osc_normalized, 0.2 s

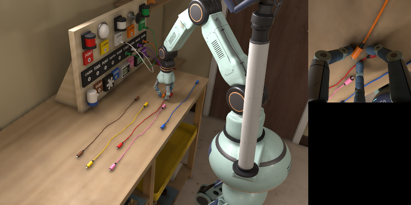R 409 -221 16, 0 0 -100, -99 -17 1, 33, tips 0 -24 147, 21 12 147, -21 13 145. Base. Camera -103 1043 877, 34 -76 -56, -90 -44 4

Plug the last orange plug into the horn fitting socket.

[0.003, -0.003, -0.004, 0.000, 0.000, 0.000, 0.62, 0.000, 0.007, 0.000, -0.014, -0.007, -0.004, -0.031, 0.018, 0.000, 0.000, 0.000, 0.000]
